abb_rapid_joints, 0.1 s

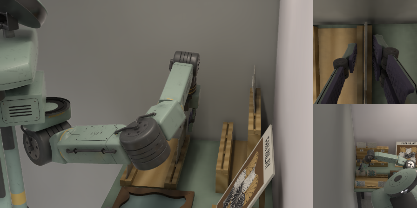R joints 55 103 -69 117 -64 79 -2, 641 141 87, 7 40 -91, 93 -35 -8, 24. Torso joints 618. Base. Camera 307 -1325 733, 15 92 -36, 98 -17 -3
MoveAbsJ [54.7,102.6,-69.2,116.8,-63.5,78.7,-1.7], vmax, fine, tool0;
g_MoveTo 24.0;
Set_torso [618.4];
Set_base [0.0,0.0,0.0];

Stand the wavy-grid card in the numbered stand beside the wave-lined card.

MoveAbsJ [54.9,102.0,-70.1,117.6,-64.4,77.9,-1.6], vmax, fine, tool0;
Set_base [-0.1,0.0,0.0];
